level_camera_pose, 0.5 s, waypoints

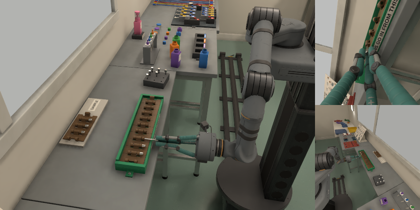R 10 691 725, -99 0 17, 15 49 86, 10. Base. Camera 721, 0 59 81, 100 0 0
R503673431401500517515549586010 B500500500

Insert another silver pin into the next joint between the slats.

R500673432402500518516549586000
